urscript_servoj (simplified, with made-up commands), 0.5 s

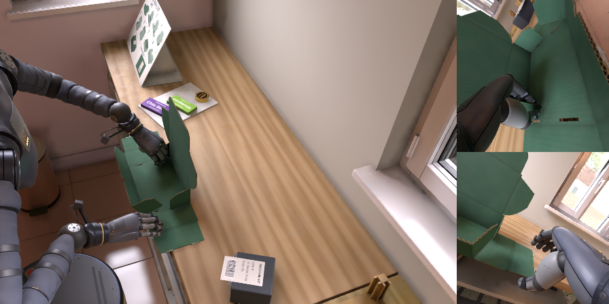R joints -17 64 -42 137 -49 -56 103, 375 -225 891, 55 14 -82, 84 -8 54, 70, tips 15 4 125, 21 89 126, 4 89 125, -13 89 121, -27 89 109. L joints 28 41 -54 109 42 -45 -17, 492 93 838, 33 0 -94, -39 91 -13, 0, tips 13 -37 124, 20 -50 125, 4 -51 124, -13 -51 122, -27 -52 110. Torso joints 736. Base. Camera 281 -1020 1945, 29 67 -69, 93 -37 4
right: servoj([-0.3011, 1.1189, -0.7370, 2.3907, -0.8533, -0.9719, 1.8030])
right: rq_move(70)
right: set_thumb([0.015, 0.004, 0.125])
right: set_index([0.021, 0.089, 0.126])
right: set_middle([0.004, 0.089, 0.125])
right: set_ring([-0.013, 0.089, 0.121])
right: set_little([-0.027, 0.089, 0.109])
left: servoj([0.4879, 0.7218, -0.9388, 1.9067, 0.7257, -0.7793, -0.3000])
left: rq_move(255)
left: set_thumb([0.013, -0.037, 0.124])
left: set_index([0.020, -0.050, 0.125])
left: set_middle([0.004, -0.051, 0.124])
left: set_ring([-0.013, -0.051, 0.122])
left: set_little([-0.027, -0.052, 0.110])
set_torso([0.736])
set_base([0.000, 0.000, 0.0000])

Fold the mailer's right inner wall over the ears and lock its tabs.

right: servoj([-0.3212, 0.8389, -0.9278, 1.7739, -1.8301, -1.2465, 2.3824])
right: rq_move(71)
right: set_index([0.021, 0.088, 0.125])
left: servoj([0.4824, 0.7155, -0.9478, 1.8570, 0.7494, -0.7476, -0.3210])
left: set_thumb([0.017, -0.056, 0.116])
left: set_index([0.020, -0.040, 0.121])
left: set_middle([0.004, -0.047, 0.122])
left: set_ring([-0.012, -0.048, 0.121])
left: set_little([-0.028, -0.047, 0.108])
set_torso([0.735])
